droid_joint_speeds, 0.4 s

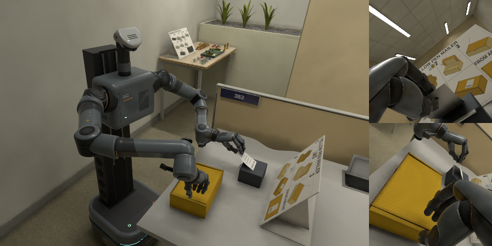R joints 70 56 -60 77 118 -75 -64, 624 -168 136, 0 0 -100, -8 100 0, 25, tips 17 26 123, 25 68 125, 6 67 125, -14 68 121. L joints 27 57 -56 110 -41 -64 104, 635 203 132, 77 15 -62, -61 -11 -78, 0, tips 17 -40 123, 24 -53 125, 6 -52 125, -13 -49 120. Torso joints 549. Base. Camera 1045 -814 875, -52 70 -49, 78 62 5

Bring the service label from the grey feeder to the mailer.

[0.00, 0.00, 0.00, -0.01, 0.00, 0.00, 0.00, 0.73, 0.000, 0.000, 0.000, 0.000, 0.000, 0.000, 0.000, 0.000, 0.000, 0.000, 0.000, 0.000, 0.20, -0.13, -0.03, 0.27, 0.23, -0.34, -0.36, 1.00, 0.000, 0.000, 0.000, 0.000, 0.000, 0.000, 0.000, 0.000, 0.000, 0.000, 0.000, 0.000, 0.000, 0.000, 0.000, 0.000]
